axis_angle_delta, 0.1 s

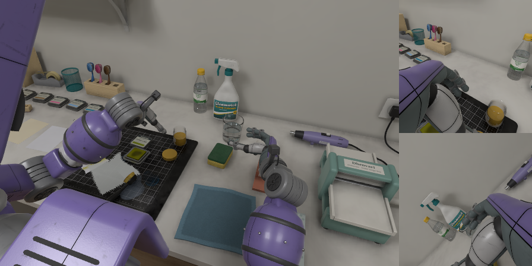R 607 -255 190, 42 89 -18, 89 -44 -9, 70, tips 15 4 125, 24 89 126, 6 89 125, -10 40 66. L 626 26 161, 47 -34 -82, -62 -78 -3, 70, tips 15 -4 125, 24 -89 126, 6 -89 125, -10 -40 66. Camera 5 -328 654, 76 25 -60, 33 -94 2

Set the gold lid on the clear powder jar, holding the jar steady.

right position: 1.4 1.1 -1.3; rotation: -0.94 0.32 0.15 3.4; gripper: 7.0; thumb: 0.0 -0.1 0.0; index: 0.0 0.0 0.0; middle: 0.1 0.0 0.0; ring: 0.0 0.0 -0.1
left position: 0.7 -1.2 -2.1; rotation: 0.59 0.80 -0.11 9.2; gripper: 7.1; thumb: 0.0 0.0 0.0; index: 0.0 0.1 0.0; middle: 0.0 0.1 0.0; ring: 0.0 0.0 0.0
